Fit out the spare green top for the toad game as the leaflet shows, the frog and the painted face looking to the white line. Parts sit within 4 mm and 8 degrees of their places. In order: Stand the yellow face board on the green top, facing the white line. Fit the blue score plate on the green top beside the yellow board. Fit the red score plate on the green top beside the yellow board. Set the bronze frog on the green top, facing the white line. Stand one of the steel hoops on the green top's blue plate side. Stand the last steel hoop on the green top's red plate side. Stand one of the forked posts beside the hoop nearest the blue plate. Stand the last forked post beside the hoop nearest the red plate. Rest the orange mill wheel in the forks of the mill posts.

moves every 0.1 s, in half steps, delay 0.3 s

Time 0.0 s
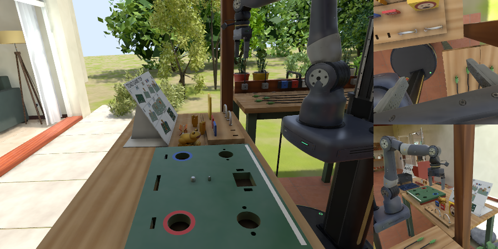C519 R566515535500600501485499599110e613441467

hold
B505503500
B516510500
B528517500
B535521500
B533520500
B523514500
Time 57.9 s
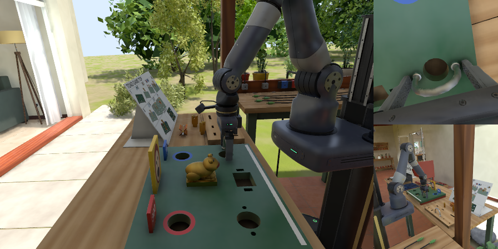C519 R528582415500600499500501600094e567450427

R500444500
R501428503
R504430514
R508444530
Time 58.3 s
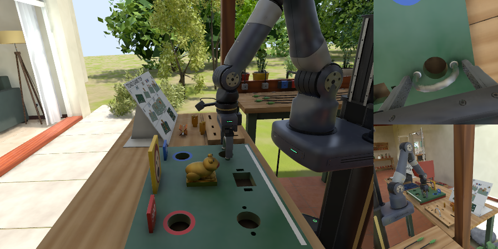C519 R528577415500600499500501600094e573447428

R511460560
R517474586500498500503
R520484600
R523490604501500498504
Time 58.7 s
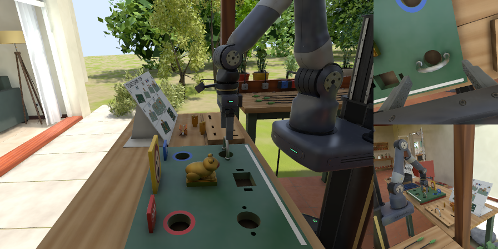C519 R529563420500600499500501600094e585442434

R522496605
R520498604
R520500604
R521500607
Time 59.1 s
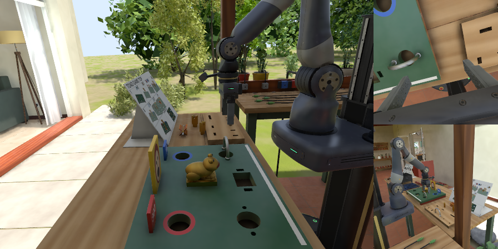C519 R534560441500600499500501600098e592441440

R521500607
R520498604502500501504
R520500604
R520502604503500499503
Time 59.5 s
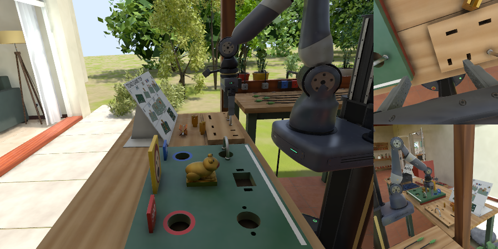C519 R539560464500600499500501600098e593441445

R521506607
R520510604
R517522593
R514532575
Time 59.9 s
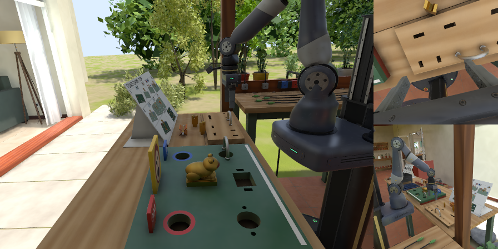C519 R543560486500600499500501600102e591442453

R507536543
R503532515
R501518503
R500506500
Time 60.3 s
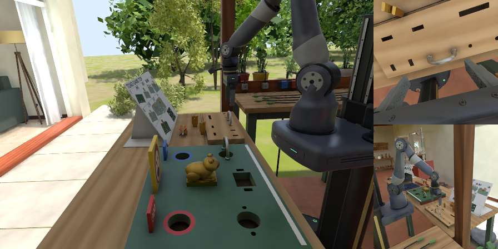C519 R547565504500600499500501600102e586445463

R500500500500500500500
hold
R500502500
R501514498
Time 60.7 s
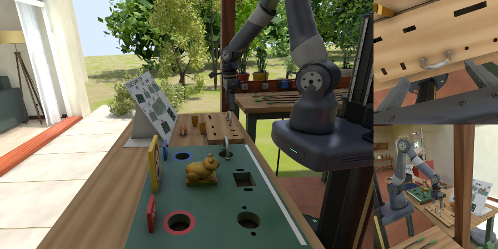C519 R547568505500600500500500600102e585446465

R501530498502500501495
R500554500
R500572500499500502492
R500568500
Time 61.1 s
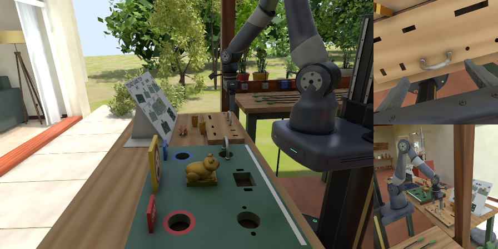C519 R547572505500600500500500600102e583447467

R500550500
R500528500
R501512498
R501504498
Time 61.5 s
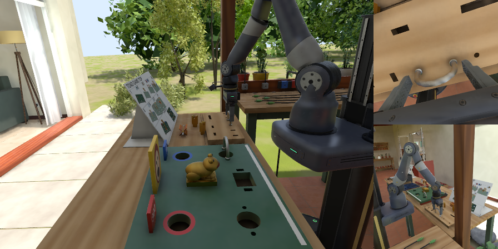C519 R547585506500600500500500600094e575453475

hold
hold
R500498500502500501460
R500498500502500501460
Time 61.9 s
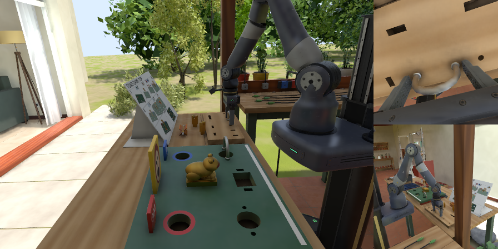C519 R547587505499600500500500600094e574454476

R500500500500500500460
R500500500500500500460
R500500500500500500490
R500500500500500500490
R500500500500500500490
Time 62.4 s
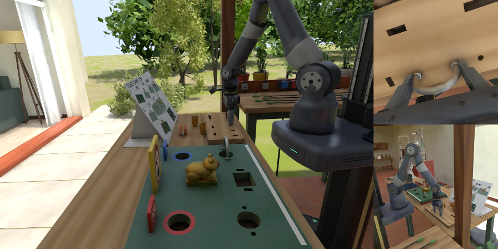C519 R547587505499600500500500600081e575454476

hold
R501498498
R501486498
R501470498
R502456485
R504450465
R506456434
